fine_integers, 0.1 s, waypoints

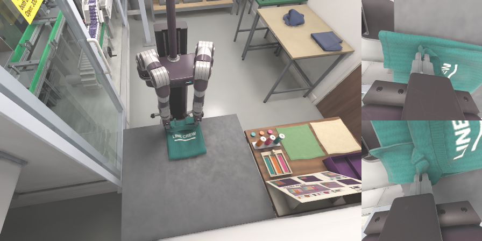R 337 -112 188, 9 2 -100, 100 1 9, 4. L 338 99 187, 9 -3 -100, 100 1 9, 4. Base. Camera 976 -102 1302, -52 7 -85, 16 99 -1
33733,-11230,18780,21814,21950,1184,388,33841,9925,18658,21548,21665,634,404,0,0,0

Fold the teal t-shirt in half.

32682,-11468,17780,21859,22016,1020,0,32853,10082,17658,21437,21514,840,0,20,-20,1
